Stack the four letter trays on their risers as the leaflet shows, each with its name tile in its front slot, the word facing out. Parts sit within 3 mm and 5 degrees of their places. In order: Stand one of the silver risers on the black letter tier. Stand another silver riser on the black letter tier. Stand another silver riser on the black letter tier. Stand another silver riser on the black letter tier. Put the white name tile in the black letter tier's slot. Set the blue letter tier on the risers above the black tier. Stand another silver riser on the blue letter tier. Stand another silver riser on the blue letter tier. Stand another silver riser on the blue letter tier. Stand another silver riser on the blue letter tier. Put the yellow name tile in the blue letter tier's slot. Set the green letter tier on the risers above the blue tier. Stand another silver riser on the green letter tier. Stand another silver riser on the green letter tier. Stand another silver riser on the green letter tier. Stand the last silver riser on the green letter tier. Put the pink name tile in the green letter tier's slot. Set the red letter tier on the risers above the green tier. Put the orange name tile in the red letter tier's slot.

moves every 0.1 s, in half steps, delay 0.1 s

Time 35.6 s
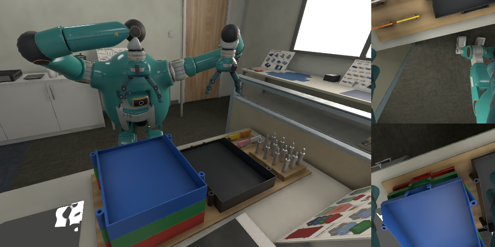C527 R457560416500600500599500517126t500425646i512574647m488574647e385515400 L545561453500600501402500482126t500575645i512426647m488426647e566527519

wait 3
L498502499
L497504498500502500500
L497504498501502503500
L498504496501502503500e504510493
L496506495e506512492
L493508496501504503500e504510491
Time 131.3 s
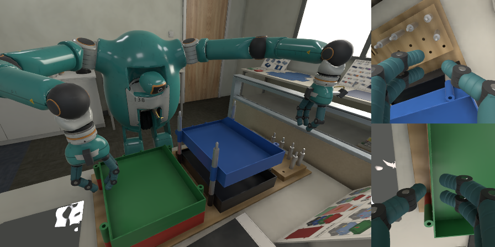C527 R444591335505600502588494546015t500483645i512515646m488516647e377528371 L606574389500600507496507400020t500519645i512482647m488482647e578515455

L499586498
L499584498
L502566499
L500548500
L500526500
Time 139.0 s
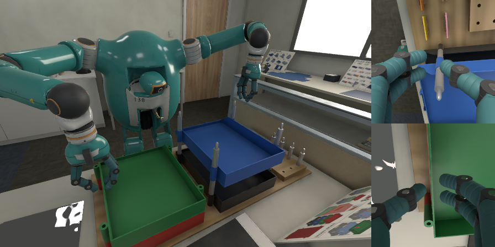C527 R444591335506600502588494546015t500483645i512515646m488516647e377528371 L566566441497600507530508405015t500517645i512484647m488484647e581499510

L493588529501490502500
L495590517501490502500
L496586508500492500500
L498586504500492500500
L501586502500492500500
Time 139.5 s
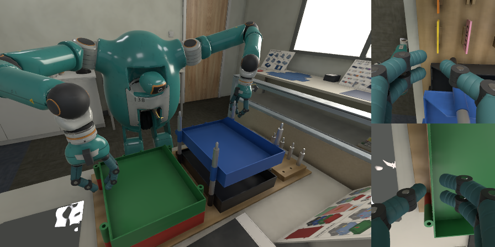C527 R444591335505600502588494546015t500483645i512515646m488516647e377528371 L564590448496600508540509409015t500517645i512484647m488484647e581501511

L500580500500492500500
L500566500500494500500
L500550500499496498500
L500524500499498498500
L500506500
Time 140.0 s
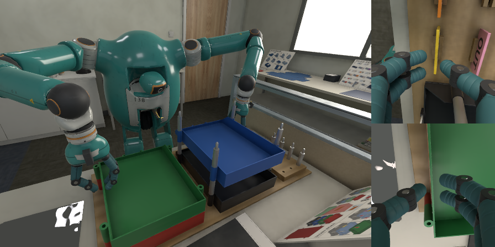C527 R444591335505600502588494546015t500483645i512515646m488516647e377528371 L564610448495600508546509411015t500517645i512484647m488484647e585509503

hold
L500500500
L500502500
L503516500502500499500
L506530501t500496500i500505500m500504500
L503536500t500495500m500505500e503514482
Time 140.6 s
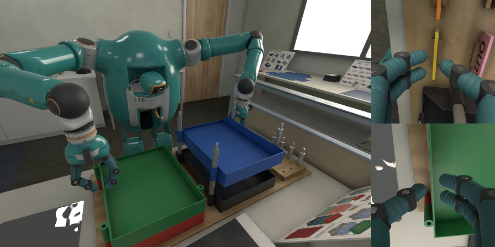C527 R444591335505600502588494546015t500483645i512515646m488516647e377527371 L564613448496600508546509412015t500517645i512484647m488484647e585511502

L501532502t500495500i500506500m500505500e505510483
L500518500t500495500i500506500m500505500
L500508500t500495500i500506500m500505500
Lt500495500i500506500m500505500
Lt500501500i500501499m500503500
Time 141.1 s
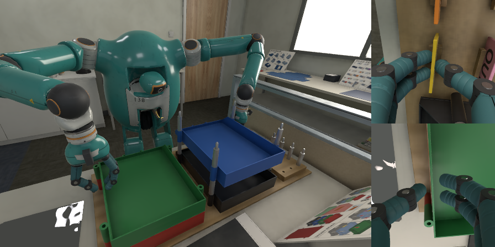C527 R444591335505600502588494546015t500483645i512515646m488516647e377528371 L564618448496600508546509412001t500510646i512492647m488491647e586513499

Lt500490495i500509495m500508496
L500498500t500480489i500516492m500515493
L500482500t500473483i500521489m500519489
L500462500t500474484
L500436500m500519490
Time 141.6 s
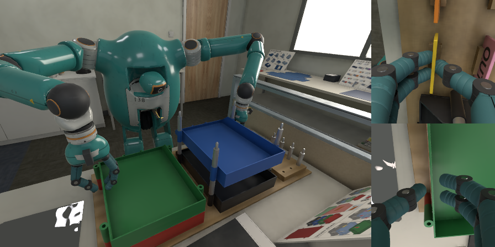C527 R444591335505600502588494546015t500483645i512515646m488516647e377528371 L564616448496600508546509412000t500508645i512494646m488493646e586512500

L498414501t500475485
L500396500
L500388500
L500382500
L493386501
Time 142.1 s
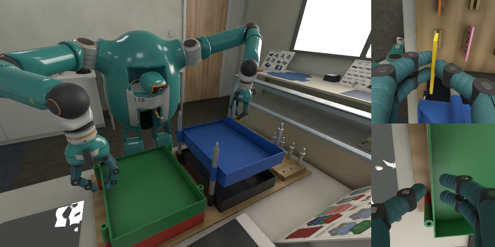C527 R444591335505600502588494546015t500483645i512515646m488516647e377528371 L564589448496600508546509412000t500508645i512494646m488493646e582502510

L457416507
L418454513502500506500
L396480515515500519500
L391496511528500529500
L395502485526500520500
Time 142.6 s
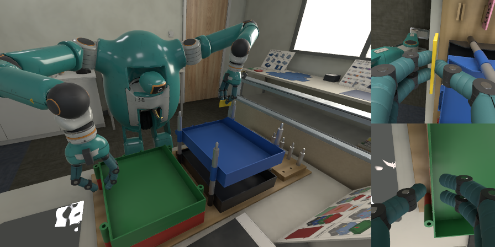C527 R444591335505600502588494546015t500483645i512515646m488516647e377528371 L546573452488598515545519413000t500508645i512494646m488493646e580499513

L399502455515500506500e527534365
L408500431497500493500e512524359
L419502419480500485500e498518370
L436524431476500489500e489520398
L453532445474500493500e490518434
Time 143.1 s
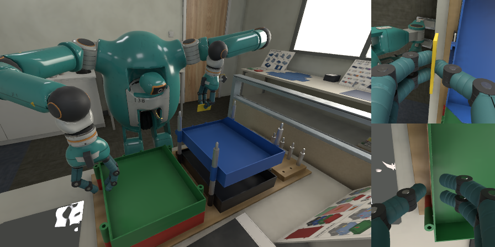C527 R444592335505600503589494546015t500483645i512515646m488516647e377529371 L521574436490598515545518412000t500508645i512494646m488493646e584507478

L476546473e497526461
L494544492496498501500
L502524499
L501508502
hold
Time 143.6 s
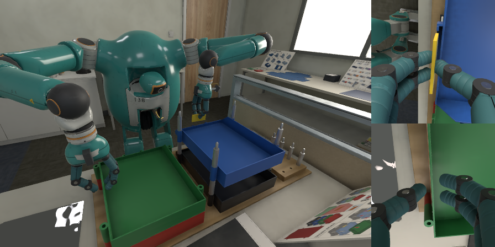C527 R444591335505600502588494546015t500483645i512515646m488516647e377528371 L516583431491599506546509412000t500508645i512494646m488493646e583512468

hold
L500506497497500505500
L501512494495500509500
L502512496496500508500
L499510498
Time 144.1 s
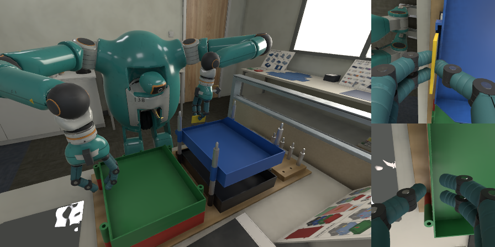C527 R444591335505600502588494546015t500483645i512515646m488516647e377528371 L516585430487599504545509411000t500508645i512494646m488493646e584513470

L499510498
L500510500
L502506499
L502502496
L502500496
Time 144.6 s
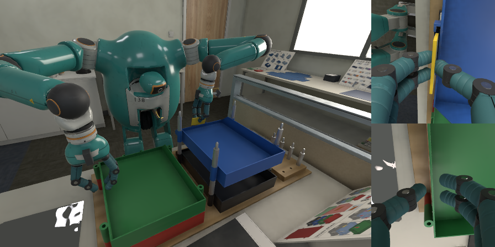C527 R444591335505600502588494546015t500483645i512515646m488516647e377528371 L516587430486599504545509411000t500508645i512494646m488493646e584514471

L503500500
L507500502
L508500504
L508500504
L507500502500500497500
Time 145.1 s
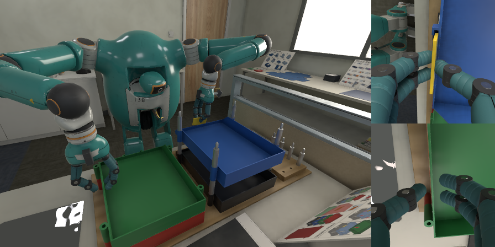C527 R444591335505600502588494546015t500483645i512515646m488516647e377528371 L518587430486599504545510411000t500508645i512493646m488493646e584514472

L503502500502500493500
L499504498504500489500
L496508498505500491500
L496510498505500491500
L497512500
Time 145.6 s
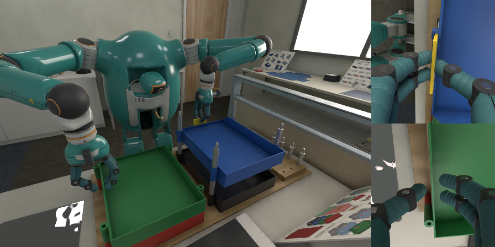C527 R444591335505600502589494546015t500483645i512515646m488516647e377528371 L518588430493600507546509412000t500508645i512494646m488493646e583515468

L498514501
L498510501
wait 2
L500500500t500481490i500516493m500515493
L500498500t500493497i500506498m500505498
Lt500501500i500499500m500499500
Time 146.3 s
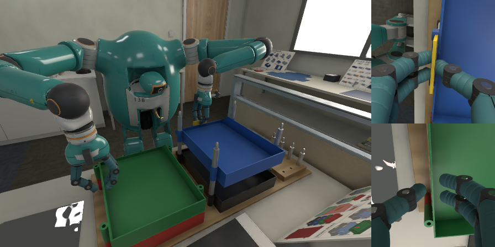C527 R444591335505600502588494546015t500483645i512515646m488516647e377528371 L517590430495600507546509412000t500508645i512493647m488493646e583517465

Lt500502500i500498500m500498500
Lt500503500i500497500m500497500
Lt500503499i500496499m500496499
Lt500507500i500492500m500493500
Li500493500
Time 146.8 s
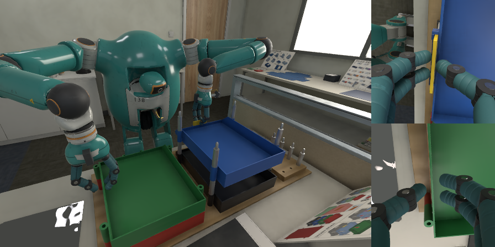C527 R444591335505600502588494546015t500483645i512515646m488516647e377528371 L517590430495600507546509412006t500513645i512489646m488489646e583516465

L500498500
L500494500
L500480500m500499500
L500464497500502500500
L500446487502516499500t500496499i500504499m500503499
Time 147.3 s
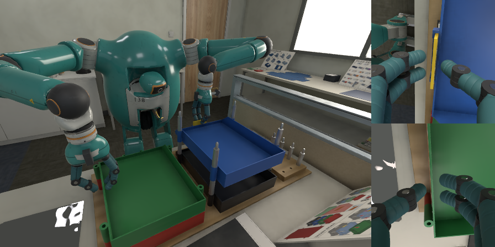C527 R444591335505600502588494546015t500483645i512515646m488516647e377528371 L517587430495600507546509412017t500518645i512483647m488483647e583515465

L500438472502534499500t500498500i500502500m500502500
L500460433503548497500t500495499i500504499m500504499e478484448
L502488398503558495500t500501500i500499500m500499500e469502420
L498500383503562495500t500501501i500499501m500499501e457514409
L490502382502564496500i500499501m500499501e449516408
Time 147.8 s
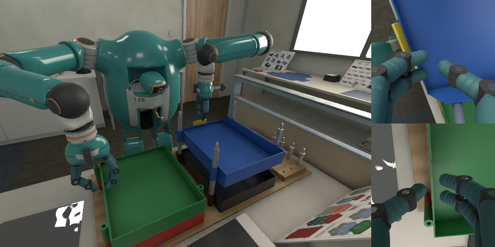C527 R444591335505600502588494546015t500483645i512515646m488516647e377527371 L518577413501599511508511401012t500515645i512486646m488486646e578511455

L472498389502566496500
L451500395503568495500
L433500405503566497500
L424504415503566497500
L429514431503564497500
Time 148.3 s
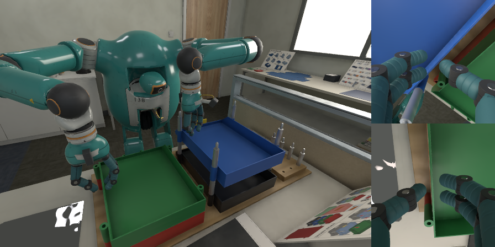C527 R444591335505600502589494546015t500483645i512515646m488516647e377528371 L505577385510599512448516416014t500516646i512485647m488485647e558515429

L440528448503562497500
L454552462503552497500
L467568472503540497500
L482564484502528499500
L495544494500518500500
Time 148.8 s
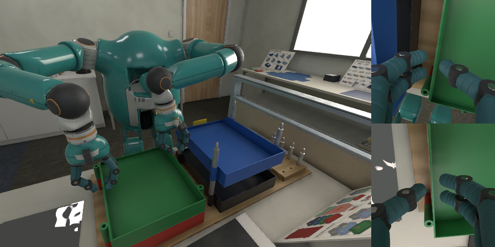C527 R444591335505600502588494546015t500483645i512515646m488516647e377528371 L492589374517598511416520450014t500516646i512485647m488485647e539522417

L500524500
hold
hold
hold
R500516500 L505510503
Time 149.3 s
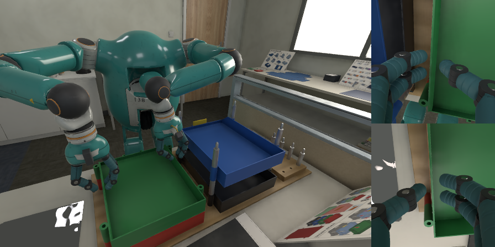C527 R444591335505600502588494546015t500483645i512515646m488516647e377528371 L492594373518598509413520455014t500516646i512485647m488485647e538525416

R500532500503502500500t500503499i500498499m500497499 L512520506
R500542500t500499500i500501500m500499500 L509530505500502500500
R499542498t500504499i500497499m500497499 L504534502t500495500i500505500m500505500
R498538501t500502501i500498501m500498501 L500536500i500506500
R498532501t500503501i500497501m500496501 L500530500t500494500i500506500m500506500
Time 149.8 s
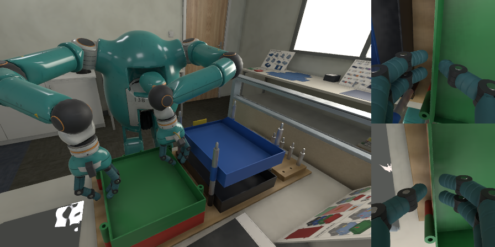C527 R444600335505600504589494545012t500485645i512514646m488514646e378532371 L493601374518598509413520455010t500514646i512487647m488487647e539528417

R500520500t500503501i500497501m500496501 L500516500t500494500i500506500m500506500
Rt500505500i500495500m500494500 Lt500494500i500506500m500506500
Rt500505500i500495500m500494500 Lt500496498i500504498m500504498
Rt500505500i500495500m500494500 Lt500486492i500512494m500511494
Rt500502500i500495500m500499499 Lt500477486i500519490m500518490
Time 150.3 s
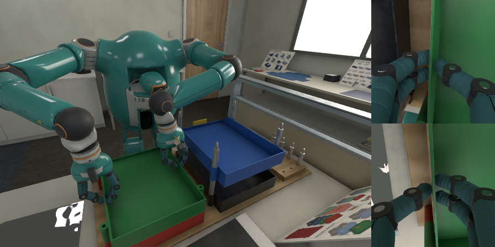C527 R444604335505600503589494545001t500491646i512509647m488508648e378534371 L493604374518598509413520455000t500509646i512492647m488492647e538530417

R499498498t500510495i500492496m500491495 L500498500t500475484i500520488m500519489
R499484498t500520489i500486492m500483491 L499482498t500475485i500521489m500520490
R496464498t500526484i500480489m500478488 L497462500
R495436497e492462499 L493436498
R492414496m500478489 L492416496
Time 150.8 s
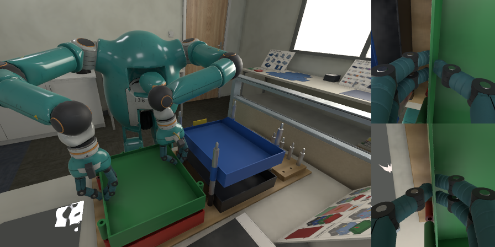C527 R444598335505600504589494545000t500493645i512507646m488507647e377533371 L493598374518598509413520455000t500507645i512493646m488493646e539528417

R495398497 L496400498
R499394498 L498394501
R499390498 L500388500
R500388500498500501500e507444502 L501388502e496432508
R507392505e515444503 L509390505e499418514
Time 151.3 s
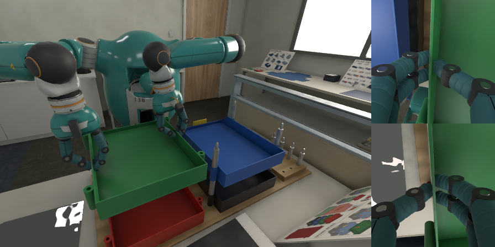C527 R443570334506600503589493545000t500493645i512507646m488507647e376520371 L492570373518598509413520456000t500507645i512493646m488493646e539514417

R519396511 L520396512e506410526
R549430525 L551430528500498500500e537432539
R578460539 L581462543e571464553
R594486550 L597488550499500506500e591492565
R598494552 L601496552496500511500e598498580
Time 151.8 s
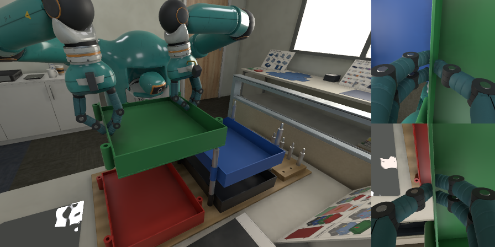C527 R456550341505600503589494546000t500493645i512507646m488507647e385509371 L505550380517598508413519455000t500507645i512494646m488494646e546495426

R597500553 L601498555496500511500e595506588
R597502556 L601502555496500511500e586510593
R597498553 L601498552495500509500
R600502553 L601500555495500509500
R597502553 L600500553493500511500
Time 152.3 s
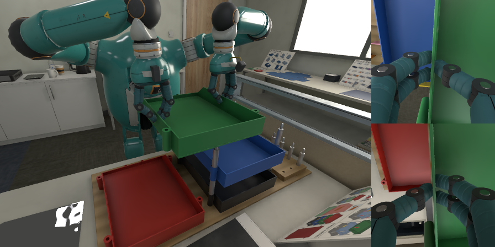C527 R483550356505600503589494546000t500493645i512507646m488507647e407507371 L533550394507600503411507454000t500508645i512494646m488494646e571497450

R597500553 L600500553494500512500
R596500551 L598498552496500511500
R592502549e587492540 L593500548496500508500
R566512537e562496532 L567508536
R540518521 L540516521
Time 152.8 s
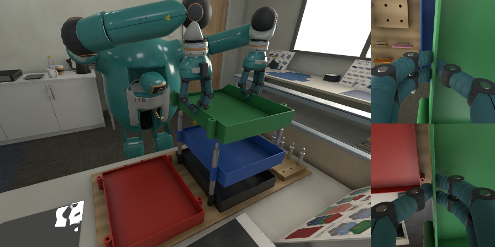C527 R509550369505600503589494546000t500493645i512507646m488507647e432506379 L559551408497600498411497454000t500508645i512494646m488494646e583500478

R518514506 L516512507
hold
L500498500
hold
hold
hold
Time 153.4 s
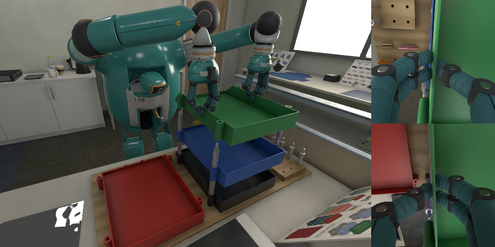C527 R513552371505600503589494545000t500493645i512507646m488507647e437507382 L562553409497600499411497454000t500508645i512494646m488494646e583500482

R500504503 L498504504
R499506506 L498510507
R499508506 L499510506
R498506501 L500508503
R500508500 L500508500
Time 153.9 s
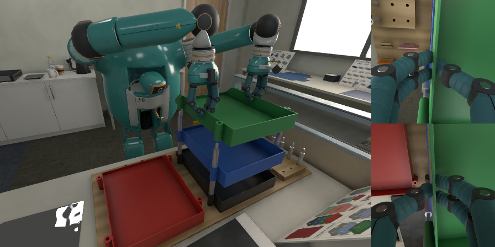C527 R513554372505600503589494545000t500493645i512507646m488507647e437508382 L562555410497600499411497454000t500508645i512494646m488494646e584501483

R500508500 L500508500
R500508500 L500508500
R500508500 L500508500
R500508500 L500508500
R498508501 L500506500
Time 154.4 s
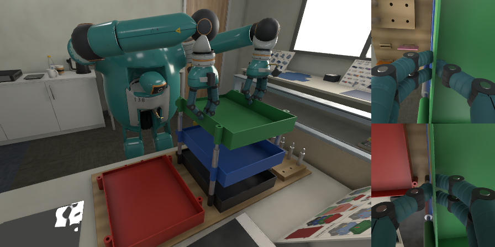C527 R513557371505600503589494545000t500493645i512507646m488507647e437509381 L562558410497600499411497454000t500508645i512494646m488494646e584502483

L498504501
hold
R500498500
hold
hold
R500508500 L500508500
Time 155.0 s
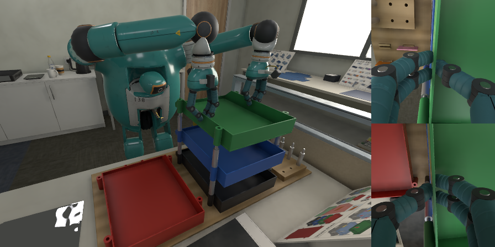C527 R513557371505600503589494545000t500493645i512507646m488507647e436510381 L562559410498600499411497454000t500508645i512494646m488494646e584502483

R500516500 L500516500
R500518500 L500518500
R500512500 L500512500
R498508501 L498508501
hold
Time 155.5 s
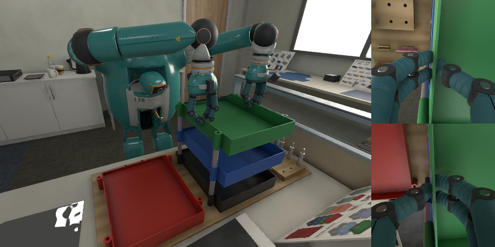C527 R512561371505600503589494545000t500493645i512507646m488507647e436512381 L562561410498600498411497454000t500508645i512494646m488494646e584503483

L501508502
hold
Rt500518490i500485493m500483492 Lt500480489i500515493m500514493
R501500502t500506497i500495498m500494498 L501506502t500493497i500505498m500505498
Rt500499500i500501500m500501500 L501502502t500501500i500499500m500499500
R500498500t500498500i500502500m500502500 Lt500502500i500498500m500498500
Rt500498500i500503500m500503500 Lt500503500i500497500m500497500
R500500500t500497500i500504500m500504500 Lt500503500i500496500m500496500
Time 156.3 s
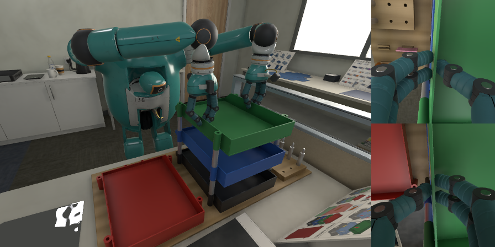C527 R512561371505600503589494545001t500491645i512509647m488508647e436512380 L562561410497600498411497454001t500510646i512492646m488492646e584503483

Rt500492500i500507500m500508500 Lt500507500i500492500m500493500
R500498500t500494500m500506499 L500498500t500505500
R500492500i500504500 L500492500
R500476500 L500478500
R499458498m500501500 L502460499500498500500t500502500i500497500m500497500
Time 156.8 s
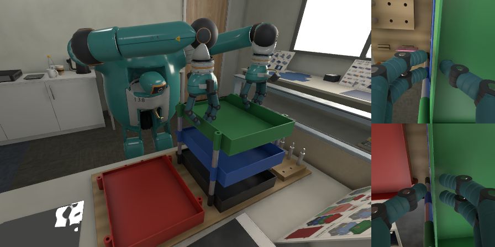C527 R512560372505600503589494545015t500484645i512516647m488515646e436512381 L562561410497600499411497454014t500517646i512485646m488485646e584503483

R487434493 L510436502500492500500
R471422483e480454498 L523424510502484499500t500502500
R434448463e443468477 L560448523504474499500
R402484446 L597482534504468499500
R388500439 L611504539503466497500
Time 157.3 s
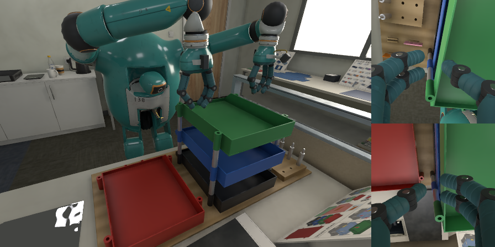C527 R505545367506600502589494545016t500483645i512516647m488516646e430503379 L569546413498600499417498444019t500519646i512482646m488483646e583499486

R387502437 L611514539503464497500
R388502439e401504477 L596534536503464497500
R387506437e403504486 L579558531505466496500
R390516440e407512490 L552574520503472495500
R392532440e413520494 L530584509502476496500
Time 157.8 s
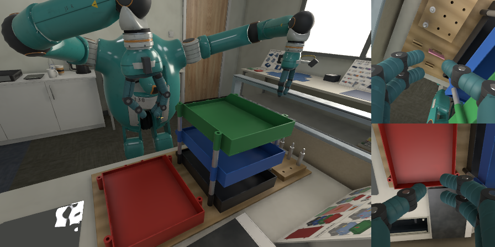C527 R474546351506600503589494545016t500483645i512516647m488516646e401505371 L596553422499600502440501420020t500519646i512482646m488482646e584501495

R402558446e421532497 L514588504502480499500
R415576453e432538501 L503584500500482497500
R434598463e444546501 L500584500500484497500
R454612475e460552501 L500584500502484499500
R473620486e476556502 L500584500502484499500
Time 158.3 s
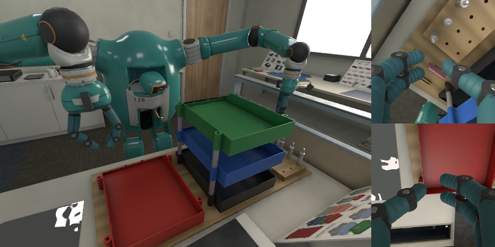C527 R448563337505600503589494545016t500483645i512516647m488516646e380515371 L600577424501600504457504410020t500519646i512482646m488482646e585506494

R485622491500500500500e488556502 L502578499500484497500
R496622498e498556501 L500566500500488497500
R500612500e503552500 L500548500502490499500
R501582502 L500524500500494500500
R500556500
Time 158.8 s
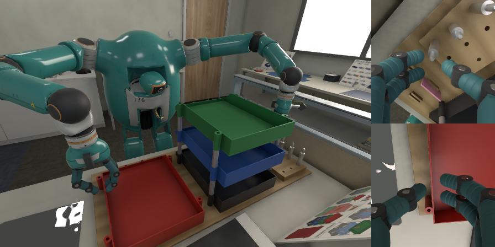C527 R444596335505600503589494546016t500483645i512516647m488516646e378530371 L600596424502600506469506405020t500519646i512482646m488482646e586512489

R500526500
hold
hold
hold
L500520500
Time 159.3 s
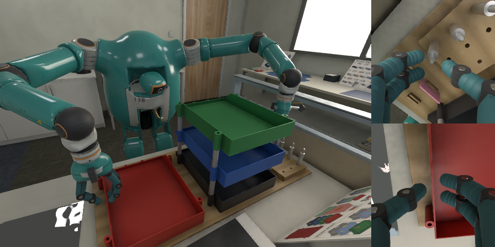C527 R444604335505600503589494546016t500483645i512516647m488516646e378534371 L600597424502600505470506405020t500519646i512482646m488482646e586512489

L503540500t500496500i500504500m500503500
L503546500t500495500m500504500
L502540499t500495500i500504500
L500524500t500495500i500505500m500504500
R500500500 Lt500495500m500504500e499496496
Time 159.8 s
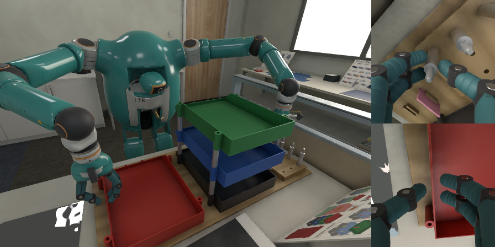C527 R444604335505600503589494546016t500483645i512516647m488516646e378534371 L601607423501600506470506405011t500514646i512486646m488486646e587516487

Lt500495500i500505500m500504500
Lt500498499i500501500m500501500
Lt500494497i500504498m500503498
L500496500t500490495i500507497m500506497
L500482500t500489495i500508497m500507497
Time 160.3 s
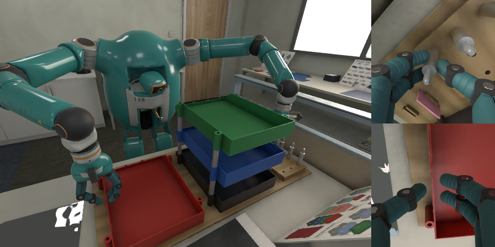C527 R444604335505600503589494546016t500483645i512516647m488516646e378534371 L601607424502600506470506405006t500511646i512488647m488487646e587515486

L500464500i500508497m500508498
L500444500m500508497
L500426500
L500404500
L500388500
